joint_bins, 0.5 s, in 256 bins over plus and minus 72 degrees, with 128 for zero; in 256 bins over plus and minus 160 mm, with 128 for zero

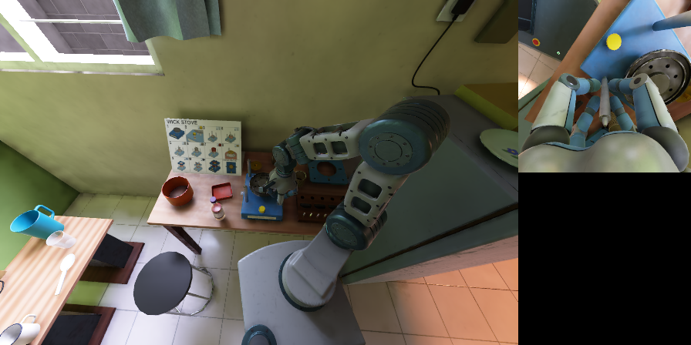R joints 57 -88 1 138 0 40 48, 371 -9 123, 0 0 -100, 95 -31 0, 27, tips 0 -23 157, 23 0 157, 0 23 157, -23 0 158. Torso joints 483. Base. Head -11 52. Camera 13 149 771, 60 -12 -79, -19 -98 0

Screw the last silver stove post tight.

128 128 127 128 128 128 141 25 128 134 129 123 128 128 128 122 128 134 128 129 128 128 128 128 128 128
